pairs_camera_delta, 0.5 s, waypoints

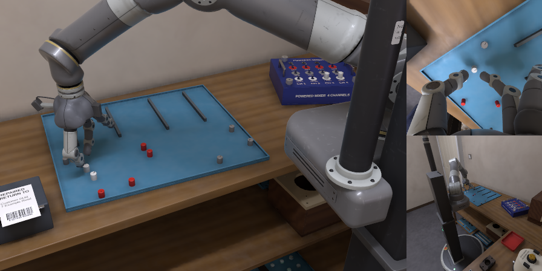R -303 45 1185, 0 81 58, 18 -57 80, 24, tips 0 -25 176, 30 122 159, 0 23 178, -30 124 158. Base. Camera 1549, 0 -84 -55

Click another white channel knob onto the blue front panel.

position x=+1 y=+25 z=+20 rotation rx=+0.4 ry=+0.6 rz=+0.1 grip=-7 thumb thumb_x=+0 thumb_y=+3 thumb_z=-1 index index_x=+0 index_y=+2 index_z=-2 middle middle_x=+0 middle_y=-3 middle_z=+0 ring ring_x=+0 ring_y=+1 ring_z=+0 | base forward=+0 left=+0 turn_left=+0.0
